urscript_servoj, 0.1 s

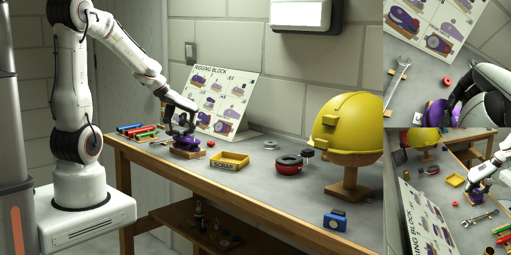R joints -21 -4 129 -55 41 63, 537 101 58, -2 -2 -100, 94 -35 -1, 3, tips 24 49 154, 26 82 157, 9 64 89, -15 61 79, -31 59 72. Torso joints 457. Base. Camera -512 -1127 533, 64 72 -26, 74 -67 -1
servoj([-0.3599, -0.0724, 2.2508, -0.9563, 0.7107, 1.0917])
rq_move(249)
set_thumb([0.024, 0.049, 0.154])
set_index([0.026, 0.082, 0.157])
set_middle([0.009, 0.064, 0.089])
set_ring([-0.015, 0.061, 0.079])
set_little([-0.031, 0.059, 0.072])
set_torso([0.457])
set_base([0.000, 0.000, 0.0000])

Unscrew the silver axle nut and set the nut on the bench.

servoj([-0.2798, -0.1165, 2.3008, -0.7506, 0.4986, 0.7867])
rq_move(255)
set_thumb([0.025, 0.054, 0.152])
set_index([0.027, 0.077, 0.154])
set_middle([0.009, 0.063, 0.089])
set_ring([-0.015, 0.062, 0.079])
set_little([-0.030, 0.059, 0.072])
set_base([0.000, 0.000, -0.0001])
